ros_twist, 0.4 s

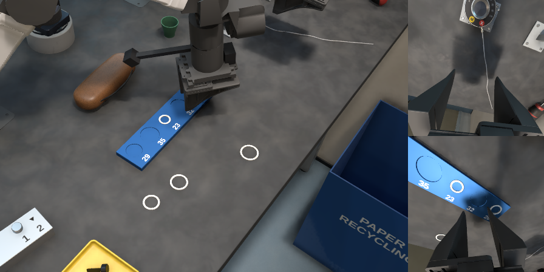R 350 -6 40, 6 10 -99, -70 71 3, 41. L 399 296 109, -5 -1 -100, -4 100 0, 75. Camera 665 -558 747, -27 55 -79, 85 52 8

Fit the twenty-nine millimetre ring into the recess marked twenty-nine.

right_twist: {linear: {x: 0.082, y: -0.216, z: 0.016}, angular: {x: -0.03, y: -0.03, z: -0.55}}
right_gripper: {position: 0.041}
left_twist: {linear: {x: 0.000, y: 0.000, z: 0.000}, angular: {x: 0.00, y: 0.00, z: 0.00}}
left_gripper: {position: 0.075}
